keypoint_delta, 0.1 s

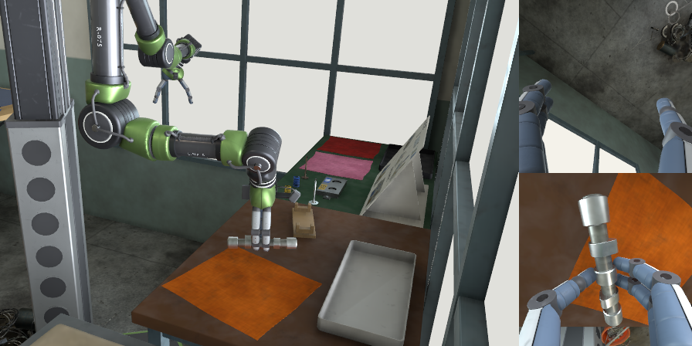R 31 528 949, 3 99 -16, -7 -16 -99, 18, tips 0 -18 144, 12 18 146, -12 16 146. L -345 429 1961, 0 100 0, -97 0 -24, 126, tips 0 75 145, 12 -74 147, -12 -74 147. Base. Camera 593, 2 35 94, 100 -5 0

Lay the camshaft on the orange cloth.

R477503441500498502487507535t500529485i500473487m500477489 L500500500500501501500500501 B500500500
